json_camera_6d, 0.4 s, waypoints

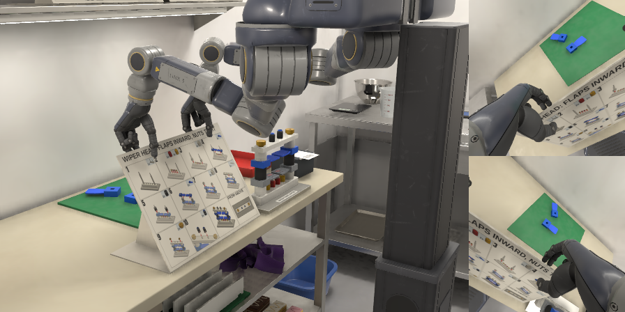R -91 -60 1581, 32 95 7, -79 22 57, 33, tips 15 23 124, 24 71 125, 6 71 125, -10 40 66, -22 39 60. L -218 -5 1388, 32 95 7, 78 -22 -58, 33, tips 15 -23 124, 24 -71 125, 7 -71 125, -10 -40 66, -21 -39 60. Base. Camera 1509, 0 -96 -28
{"right": {"position": [-0.091, -0.060, 1.581], "rotation": [-0.528, 0.235, -0.816, -0.788, 0.222, 0.574], "gripper": 0.033, "thumb": [0.015, 0.023, 0.124], "index": [0.024, 0.071, 0.125], "middle": [0.006, 0.071, 0.125], "ring": [-0.010, 0.040, 0.066], "little": [-0.022, 0.039, 0.060]}, "left": {"position": [-0.218, -0.005, 1.388], "rotation": [0.533, -0.237, 0.812, 0.785, -0.221, -0.579], "gripper": 0.033, "thumb": [0.015, -0.023, 0.124], "index": [0.024, -0.071, 0.125], "middle": [0.007, -0.071, 0.125], "ring": [-0.010, -0.040, 0.066], "little": [-0.021, -0.039, 0.060]}, "base": [0.000, 0.000, 0.000]}

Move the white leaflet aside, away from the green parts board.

{"right": {"position": [-0.091, -0.060, 1.582], "rotation": [-0.528, 0.235, -0.816, -0.788, 0.222, 0.574], "gripper": 0.022, "thumb": [0.015, 0.027, 0.124], "index": [0.024, 0.064, 0.125], "middle": [0.006, 0.065, 0.125], "ring": [-0.010, 0.040, 0.066], "little": [-0.021, 0.038, 0.060]}, "left": {"position": [-0.218, -0.005, 1.388], "rotation": [0.533, -0.237, 0.812, 0.784, -0.221, -0.579], "gripper": 0.022, "thumb": [0.015, -0.027, 0.124], "index": [0.024, -0.064, 0.125], "middle": [0.007, -0.065, 0.125], "ring": [-0.010, -0.040, 0.066], "little": [-0.021, -0.039, 0.060]}, "base": [0.000, 0.000, 0.000]}
